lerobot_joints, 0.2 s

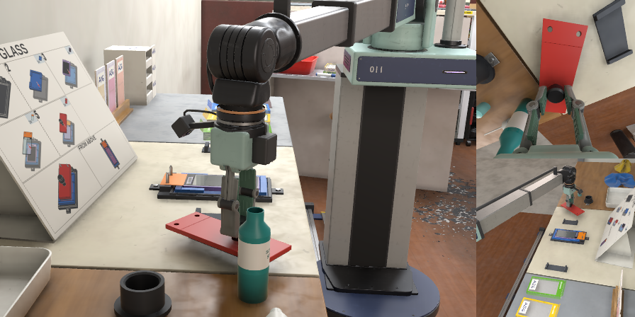R joints 22 88 293 253 0 -88 93, 982 -376 61, 0 0 -100, -90 43 0, 31. Torso joints 641. Camera 1732 -334 381, -95 -6 -29, -7 100 2
{"j1.pos": 22.0, "j2.pos": 87.6, "j3.pos": 293.4, "j4.pos": 252.8, "j5.pos": 0.0, "j6.pos": -87.7, "j7.pos": 93.2, "grip.pos": 32, "t1.pos": 640.6}

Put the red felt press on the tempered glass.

{"j1.pos": 23.0, "j2.pos": 89.4, "j3.pos": 279.1, "j4.pos": 238.8, "j5.pos": 0.0, "j6.pos": -89.5, "j7.pos": 87.1, "grip.pos": 23, "t1.pos": 640.7}
